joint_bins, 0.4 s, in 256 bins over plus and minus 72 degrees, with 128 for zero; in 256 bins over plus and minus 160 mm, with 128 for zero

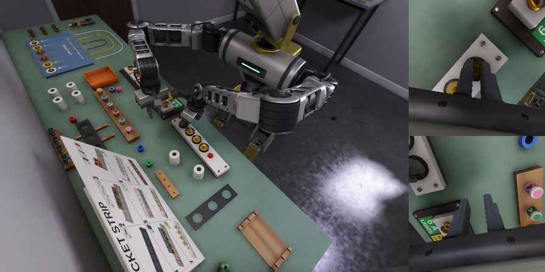R joints 82 57 -78 119 89 -97 -15, 380 -221 97, 0 0 -100, 97 -23 0, 22. L joints 107 -2 -112 110 82 -46 44, 304 -140 54, 11 -37 -92, -96 -29 0, 12. Torso joints 391. Base. Camera 720 251 696, -51 -34 -79, -64 76 9

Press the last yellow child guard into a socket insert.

128 128 128 128 128 128 128 52 128 128 128 128 128 128 128 63 128 128 128 128
